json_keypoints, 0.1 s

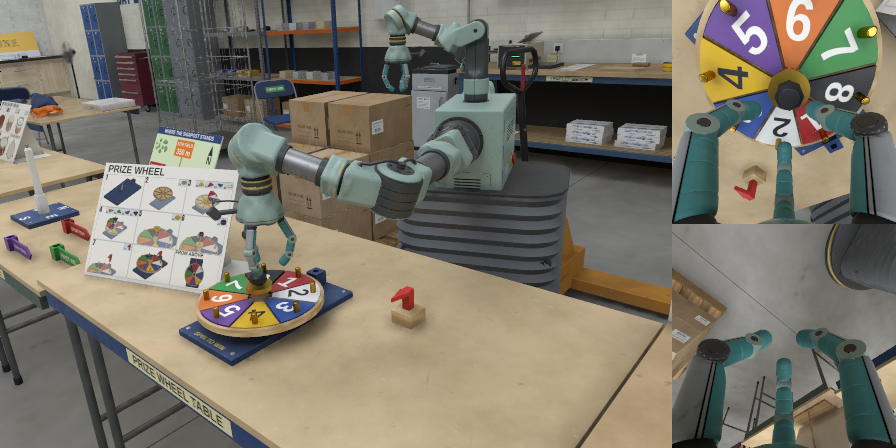R 384 -487 1130, 0 0 -100, 15 99 0, 30, tips 0 -23 147, 20 12 147, -20 12 147. L 334 640 936, 0 0 -100, 89 -45 0, 54, tips 0 34 147, 30 -18 147, -31 -17 147. Base. Camera -231 1548 1404, 38 -86 -35, -92 -38 -6
{"right": {"points": [383.9, -487.3, 1250.0, 379.7, -511.8, 1130.0, 387.4, -462.0, 1130.1], "thumb": [0.0, -23.0, 146.8], "index": [20.1, 11.6, 146.8], "middle": [-20.2, 11.6, 146.8]}, "left": {"points": [334.0, 639.3, 1056.1, 366.7, 622.9, 936.0, 301.1, 656.2, 936.1], "thumb": [0.0, 34.5, 146.7], "index": [29.9, -18.0, 146.6], "middle": [-30.7, -16.9, 146.6]}, "base": [0.0, 0.0, 0.000]}

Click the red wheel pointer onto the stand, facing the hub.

{"right": {"points": [383.4, -487.7, 1250.1, 379.2, -512.0, 1130.0, 387.0, -462.1, 1130.3], "thumb": [0.0, -22.7, 146.7], "index": [20.1, 11.1, 147.0], "middle": [-20.1, 11.1, 147.0]}, "left": {"points": [298.6, 630.7, 1062.9, 335.1, 625.8, 942.8, 261.5, 636.0, 943.0], "thumb": [0.0, 35.1, 146.6], "index": [30.5, -17.9, 146.4], "middle": [-30.8, -17.1, 146.7]}}
